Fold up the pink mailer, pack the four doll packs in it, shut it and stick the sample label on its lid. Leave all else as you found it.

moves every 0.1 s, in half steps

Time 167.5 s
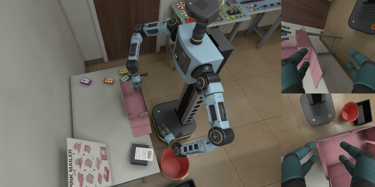C558 R495775434517598487502487401054t519465631i519535631m481535631r481465631e498711516 L540801353464552577540583462093t518555631i519446631m481445631r481554631e598705315

R508508459516470528500
R504514455514472525500
R497526453512476521500 L500498503
R481548459509486514500
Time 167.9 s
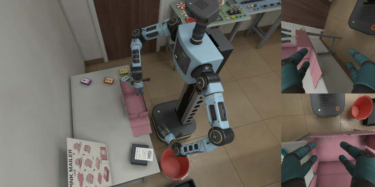C558 R495778426503600499521498402054t519465631i519535631m481535631r481465631e495712502 L540801353464553577541583462093t518555631i519446631m481445631r481554631e598705315

R467570467
R469590482
R481596493
R493578501
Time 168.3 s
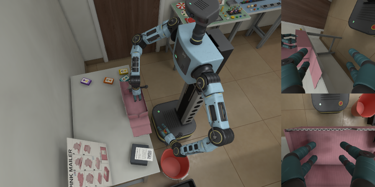C558 R489792421500600501524501403054t519465631i519535631m481535631r481465631e497717494 L540801353464553577541583462093t518555631i519446631m481445631r481554631e598705315

R500550503e509514492
R501532504e505506496
R503528503
R501526502
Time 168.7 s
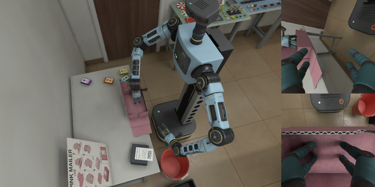C558 R489800421500600501524501403054t519465631i519535631m481535631r481465631e499719492 L540801353464553577541583462093t518555631i519446631m481445631r481554631e598705315

R501524502
R501522504
Ri500501501m500502501
hold
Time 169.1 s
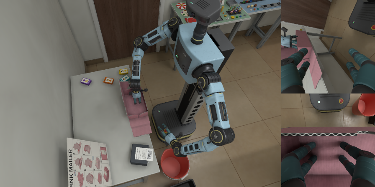C558 R489801421499600500524501403054t519464631i519534630m481534630r481465631e499720492 L540801353464553577541583462093t518555631i519446631m481445631r481554631e598706315

Ri500502501m500503501
R500522506500500500500
Ri500502501
Rm500504501
L497498503
Rt499501501i500503502 L495498504
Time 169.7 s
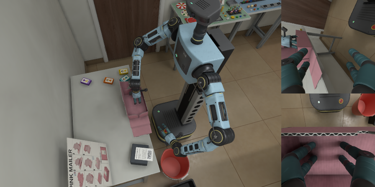C558 R489801421499600500524500403054t519464631i519534630m481534631r481465631e499720492 L540801353464553577541583462093t518555631i519446631m481445631r481554631e598706315

Rm500505501
Rr500500501
hold
Rm500505501
hold
R504522505i500503501 L501500502
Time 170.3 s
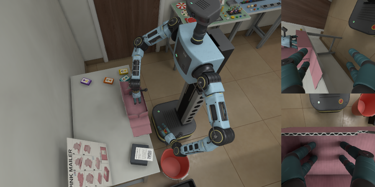C558 R489801421500600500524500403054t519465631i519535631m481535631r481465631e499720492 L540800353464553577541583462093t518555631i519446631m481445631r481554631e598706315

R508522506r500499500 L505500503
R511522507 L508500504
hold
R511522507i500503501
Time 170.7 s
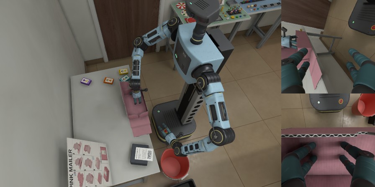C558 R490801421500600500524500403056t518465631i519536631m481536631r481465631e499720492 L541801354464553577541583462093t518555631i519446631m481445631r481554631e598705315

hold
Rt501501500
Ri500501501
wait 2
Rm500503500 L503498503
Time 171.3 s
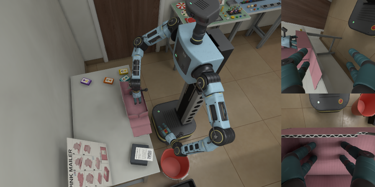C558 R490801421499600500523500403056t518465631i519536631m481536631r481465631e499720493 L541801354464553577541583462093t518555631i519446631m481445631r481554631e599705315

hold
Rt501500501i500500501
Rm500502500 L501500502
hold
Rm500501500
Rm500501500 L498504501
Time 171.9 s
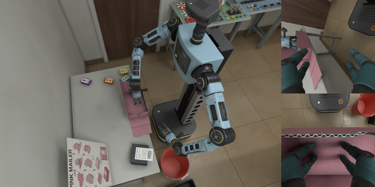C558 R490801421500600500524500403056t518465631i519536631m481537631r481464631e499720492 L542801354464553577541583462093t518555631i519446631m481445631r481554631e599705315

Rt502501500i500499500m500500501 L490534501e499542517
Rm500499500 L482568497e494580536
L478592492500500500500e486606554
Ri500500501 L471596490e473610564
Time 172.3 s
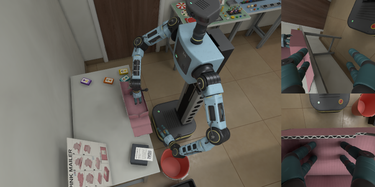C558 R490801421499600500524500403054t519465631i519535631m481537631r481464631e499720492 L539810353464552578540584462093t518555631i519446631m481446631r481554631e597717321

Rt500500501i500500501 L454580489e456598566
R504522507t500500501m500498500 L442560487e440576559
L443532488e441544539
Rt500499501 L454510492
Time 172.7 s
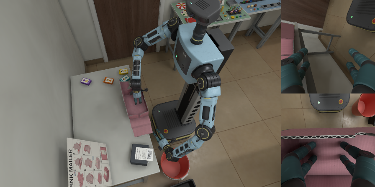C558 R490801421500600500524500403054t519465631i519535631m481537631r481464631e499720492 L530822351464552578540584463093t518555631i519446631m481446631r481554631e588732331

L473498496
Rm500497500r500501500 L487490498497500500500t500498500i500502500m500501500r500498500
Rt499499501 L497464497t500495501i500507501m500507501r500492501
L499436498t500497500i500503500m500504500r500497500
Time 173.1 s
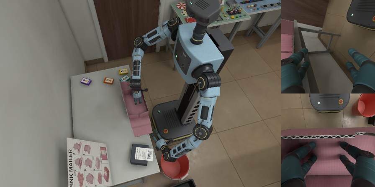C558 R490801421500600500524500403054t519465631i519535631m481537631r481464631e499720492 L527821350464553577540583462091t518554631i519446631m481446631r481554631e587731330

Rm500496501r500501501 L498416504498502501500t500492501i500511501m500511501r500489501
L493410511500506503500t500486500i500520500m500520500r500480500
Ri500501502 L490410519498514504500t500481499i500528498m500527498r500472498
L485412526497520505500t500501499i500497499m500497499r500503499
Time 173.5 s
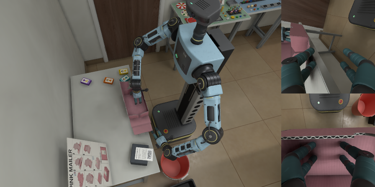C558 R490801421499600500523500403054t519465631i519535631m481536631r481464631e499720492 L526807350466553577539583460065t518542632i519461632m481462632r481539632e595720322

Rm500496500r500501500 L482416534495522507500t500509500i500487499m500485499r500513499
L479424544494522508500t500509500i500485500m500479499r500515500
L477432556495518507500m500484499e496464483
Ri500502501 L476442568498512504500i500501500m500495499r500499500e492474488
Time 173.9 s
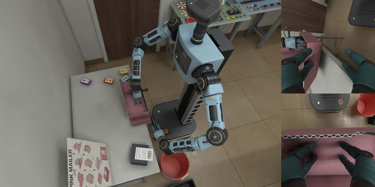C558 R490801421500600500523500403054t519465631i519535632m481535631r481464631e499720492 L523791358474556579529582451074t518545631i519455631m481454631r481544631e595711317

Rt499499500r500501500 L477452575500508506500t500496500i500508500m500508500r500492500
L475462579500508506500t500490500i500517499m500519499r500484499
L474474584500508506500t500481498i500528494m500530494r500472494
L476484578501506504500t500481498i500527492m500528493r500473492
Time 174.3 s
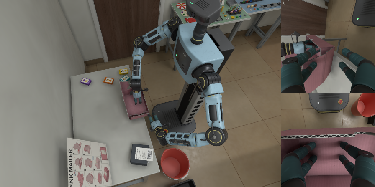C558 R490801421500600500523500403054t518465631i519535631m481535631r481465631e499720493 L519783372477556580524583449050t518536631i519470630m481470630r481530630e594710317

Ri500502500 L489494530501502502500t500481496i500526488m500526489r500474488
L502504477502498499500t500490497i500513492m500512493r500487492
Rm500498499r500501500 L512516440499494496500t500494497m500505495r500494495
L514528430500494494500t500497494i500502491m500501491r500498491
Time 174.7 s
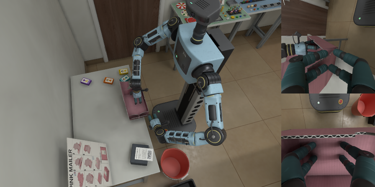C558 R490801421500600500523500403054t518465631i519535631m481535631r481465631e499720492 L518783373477555580523583450010t518519627i519492620m481492620r481508620e594711317

Rt500498501 L514540433500494494500t500502494i500495494m500495494r500505494
Ri500502501m500498500 L508546441499496496500t500510493i500484497m500484497r500516497
L484536453492502499500t500515494i500476501m500477501r500523501
L455520465486510502500t500512495i500480501m500480501r500520501
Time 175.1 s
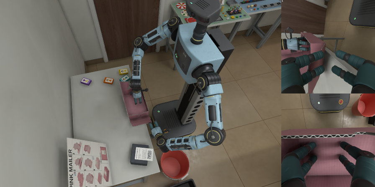C558 R490801421500600500523500403054t518465631i519535631m481534631r481465631e499720492 L519791360476556579527582450029t519525619i519481616m481481615r481519616e593714318

L437506475483514504500e446518507
Rm500499501 L431500477480516504500m500493500
Rm500500501 L429496478475514505500i500497500m500497500
L432492484477512504500i500497500
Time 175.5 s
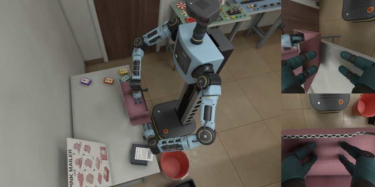C558 R490801421500600500523500403054t519465631i519535631m481534631r481465631e499720492 L509792356481563575521577440047t519532616i519469616m481468616r481531616e583717320

L448480510488508505500
L467470538501504504500
L481466558510500505500i500499500
Ri500502502m500501501 L483468567514500504500i500500499
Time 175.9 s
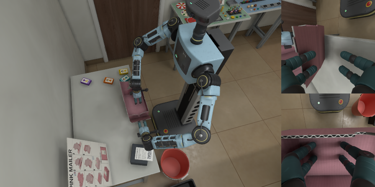C558 R490801421500600500523500403054t519465631i519535631m481534631r481465631e499720492 L500787359482566573515575436048t519532616i519468616m481468616r481532616e578718321

L484476571515500503500i500501500
L483482572515500503500i500500501
Ri500503501 L481492574515500503500i500499500
Rt500497501 L483496570514500504500
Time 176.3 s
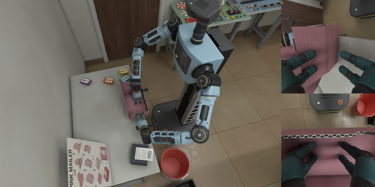C558 R490801421500600500523500403054t519465631i519535631m481534631r481465631e499720493 L498784371481559578514580442048t519532616i519468616m481468616r481532616e577721323

L489500549
Rm500502501 L495500525504500502500
hold
Rt500497500m500502500
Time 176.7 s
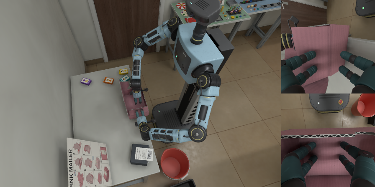C558 R490801421500600500523500403054t519465631i519535631m481534631r481465631e499720492 L496783378481555581513584447048t519532616i519468616m481468615r481532616e576723325

hold
Rm500503500r500499500
L498500501500500500500
Rt500496501 L497500505496500498500
L496500511487498498500e494486492
L494500518481498496500e490480488
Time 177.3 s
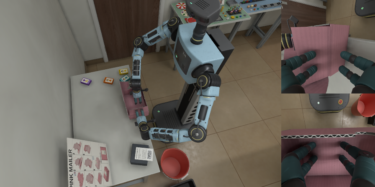C558 R490801421500600500523500403054t519465631i519535631m481534631r481465631e499720493 L496784379481557580514582445048t519532616i519468616m481468615r481532616e576722325

L494498521476498494500
Rm500504501r500499501 L495500522472498492500m500499501
L495506525467498492500m500498501
L494510526463500490500
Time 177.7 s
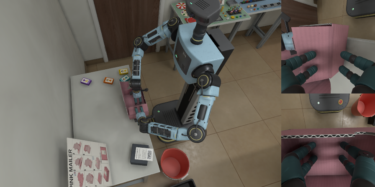C558 R490801421500600500523500403054t519465631i519535631m481534631r481465631e499720493 L495784382482570569518571432048t519532616i519468615m481469615r481532616e573719323

L494512526460500490500
Rm500505500 L494512524460500490500i500499501
L494512518460500490500
L496514514458500488500
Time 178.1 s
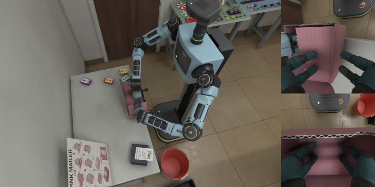C558 R490801421500600500524500403054t519465631i519535631m481536631r481465631e499720492 L494786385487586550521552417048t519532616i519468615m481468616r481532616e566718325

Rm500504500r500498500 L496514511458500488500m500498501
L496514511458500488500
Ri500504500 L496518511458500488500
Rm500501500 L496524508460500490500
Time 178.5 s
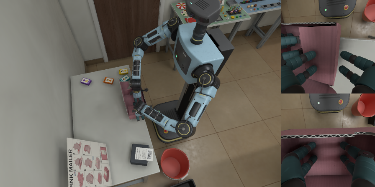C558 R490801421500600500524500403054t519465631i519535631m481538631r481465631e499720492 L494789387493596527524528407048t519532616i519468616m481467616r481532616e558718329

Rm500499500 L498532504461500491500
Ri500504501 L498542501464500491500
L500548500469500492500m500499500
Rm500498501 L502550493474500494500m500500499
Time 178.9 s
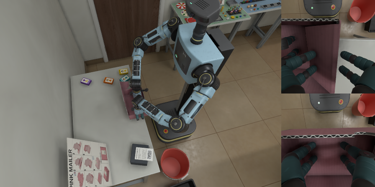C558 R490801421500600500524500403054t519465631i519535631m481538631r481465631e499720492 L494796386499600505525506403048t519532616i519468616m481467616r481532616e550720336

Rm500497501 L506550485476500494500
Rr500498501 L506540482481502496500
Rm500496501
L502508490i500501499
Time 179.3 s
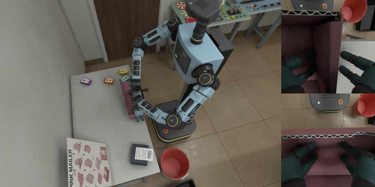C558 R490801421500600500524500403054t519465631i519535631m481538631r481465631e499720492 L494803383502600494524493403049t519532616i519467616m481468615r481532616e548722340

Ri500505501m500495500 L502502490m500499500
L504500486
Rm500494500 L504498481
Rm500493500 L506494479
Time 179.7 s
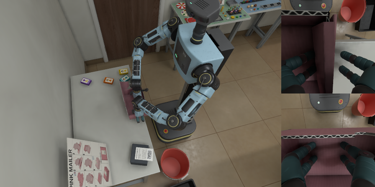C558 R490801421499600500524500403054t519465631i519535631m481538631r481465631e499720492 L495803382501600493524493403049t519532616i519467616m481467616r481532616e549722339

L505492478
Rr500497500 L505492475i500503498m500502499
Rm500493499 L506492474i500504497m500503498
L505492478i500505496m500504497
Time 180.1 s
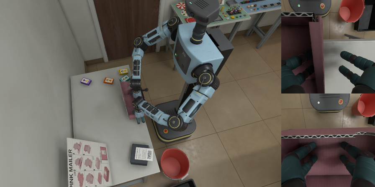C558 R490801421499600500524500403054t519465631i519536631m481537631r481466631e499720492 L495802380501600493524493403051t519532616i519465618m481465618r481532616e550721337

Rt500495501 L503494485i500506496
Rm500496500 Lm500505497
Rm500500501r500496500 Li500506496m500505497
Ri500504501m500503501 Li500506496m500505497
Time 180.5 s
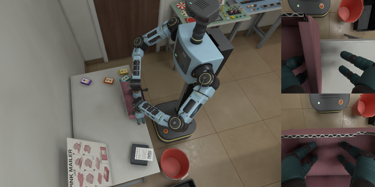C558 R490801421500600500524500403054t519465631i519536631m481531631r481465631e499720492 L496801378502600493524493403050t519532616i519466617m481466617r481532616e551721336

Rt500494500 Li500506496m500504497
Rm500504500 Li500506496m500504497
Ri500503501m500505500r500501500 Li500505496m500504497
Rm500506501 L500498497507498502500i500505496m500504497
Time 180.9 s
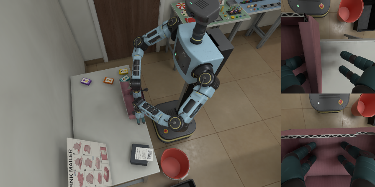C558 R490801421500600500524500403055t519466631i519536631m481532631r481463631e499720492 L496801378502600493524492403048t519532616i519468616m481468616r481532616e551721336

Rt500493501r500502501 L498500501518498503500
Rm500504501 L498504507525498505500
Rm500505500r500503501 L496508508526500506500m500502498e518496485
L498508510522500508500t500498498r500498498
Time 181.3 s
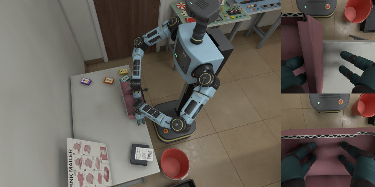C558 R490801421500600500524500403055t519465631i519536631m481534631r481463631e499720492 L496802379500600502525502403045t519532616i519471613m481470614r481532616e553721334

L498506510521500506500i500501499
Ri500503501r500504500 L496504511519500504500t500499500i500503499m500503499r500498500
Rt500498500i500500501m500499500r500503500 L495502510519500504500t500493498i500510496m500510496r500490497
Rt500504499i500493499m500491499r500508499 L495502510519500504500t500488495i500516492m500517492r500482492
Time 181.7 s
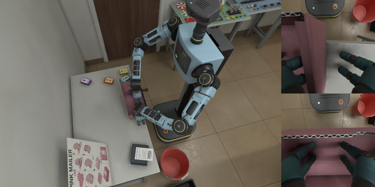C558 R490801421500600500524500403056t519464631i519535631m481538631r481462631e499720492 L495803381496599517525517405038t519529615i519475611m481474612r481528614e556721332

Rt500509499i500486498m500485498r500515498 L496502508518500506500t500497496i500499499m500500498r500498496
Rt500512498i500482497m500481497r500519497 L498502507519500507500m500494501r500502497
Rt500510499i500483498m500486498r500516498 L498500504522500508500t500502498i500495500m500495500r500505499
Rt500506500i500491500m500496500r500508500 L498500507525500508500t500498498i500500499m500500499r500500499
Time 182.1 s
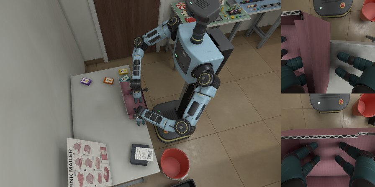C558 R490801421500600500524500403044t519470629i519530629m481522629r481475629e499720492 L495803383492596529524530407033t519525610i519476610m481475610r481524610e559721331

Rt500501501i500496501m500504502r500499501 L498498507526500506500i500502499m500502499
Rt500499501i500501501m500508502r500494501 L498498510526500506500t500496500i500504500m500504500r500497500
Rt500498501i500503501m500509501r500493501 L498498510526500506500t500496498i500506497m500506497r500493497
Rt500497501i500504501r500492501 L498498507521500506500t500498500i500503500m500503500r500498500
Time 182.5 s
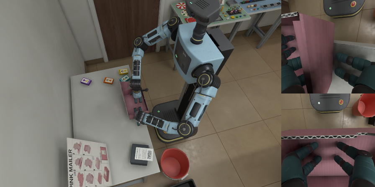C558 R491801421500600500524500403041t519470630i519527629m481523629r481475629e499720492 L494803384489589544522545414025t519521609i519479609m481479609r481521609e563723330

Ri500505502m500509502 L498498504t500496498i500507497m500507497r500493497
Ri500506502m500508502r500493502 Lt500500501i500499501m500499501r500501501
Rt500496502m500508502 Lm500499501
Lt500500501i500500501m500501501r500500501
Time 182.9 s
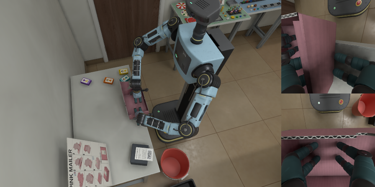C558 R491801421500600500524500403041t519470630i519527629m481526629r481473630e499720492 L494802385487587548521550416022t519519608i519481608m481481608r481518608e564723330

Rr500494501 Lt500495497i500508496m500508496r500492496
Rt500495501i500507501r500494501 Lt500497499i500504499m500504499r500496499
Rm500508501 Lt500493496i500510494m500510494r500489494
Lt500491494i500514490m500514490r500487491
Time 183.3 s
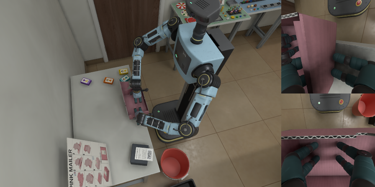C558 R491801421500600501524501403041t519471630i519527630m481527630r481471630e499720492 L494803385487587548521550416013t519515607i519486607m481486607r481513606e564723330

Lt500501502i500498502m500497502r500504503
L500502500i500499502m500499502r500501502
Rr500495501 L500506500t500501502i500502500m500502500r500498501
L500510500t500497499i500506497m500506497r500494498
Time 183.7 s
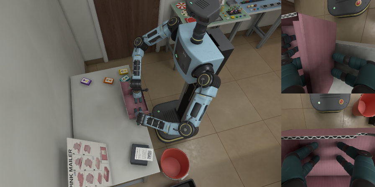C558 R491801421499600501524501403041t519470630i519527629m481528630r481471630e499720492 L494803385487587548521550416013t519515608i519486608m481486608r481513607e564723330

L500512500t500496498m500507496r500494497
L500512500t500501501i500499501m500498501r500502502
L501516502i500498502r500504504
L501518502t500503503m500498502
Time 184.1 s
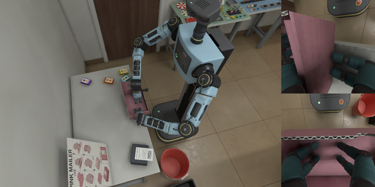C558 R491801421499600501524501403041t519470630i519527629m481528630r481471630e499720492 L494804385487587548522550416011t519513608i519486608m481486608r481512606e564724330

L501518502r500504503
L500520500t500500501r500501502
L500522500t500499500r500499500
L500524500i500501500
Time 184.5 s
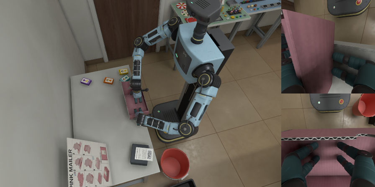C558 R491801421499600501524501403041t518471630i519528629m481529630r481471630e499720492 L494805385487587548521550416014t519515609i519484610m481484610r481515610e563724331

Li500502500m500502499
hold
Lt500501500
Li500503499
Li500504499m500503499r500501500
L503522500
Li500504499
hold
L503518500
L503510500m500502499
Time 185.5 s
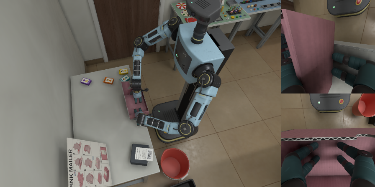C558 R491801421499600500524501403042t518471630i519528629m481529630r481471630e499720492 L494805385487587548521549416013t519515609i519485610m481485609r481515609e563724331

L503504500t500506500i500497498m500496499r500506499
Li500496499m500495499r500505500
Lt500504500i500495499m500494500
Lt500503501i500496500m500496500
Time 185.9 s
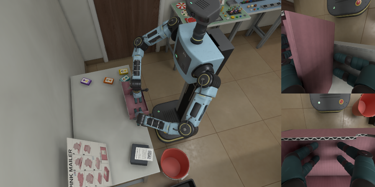C558 R491801421499600501524501403042t518470630i519528629m481529630r481471630e499720492 L494805385487587548521550416020t518518608i519482608m481481608r481518608e564724331

Lm500497500
Li500498500r500503501
L500502500t500509502i500493500m500493500r500509501
L500496500t500511503i500492501m500493501r500511502
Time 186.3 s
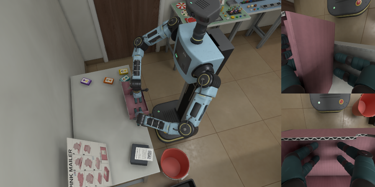C558 R491801421499600501524501403042t518470630i519528629m481529630r481471630e499720492 L494804385487587548521550416028t518521608i519477609m481476609r481521608e564724331

L500492500t500511502i500494501m500496501r500511502
L500490500t500509502i500499501m500499501r500508502
L500478500r500506501
L498456501t500504500r500502500
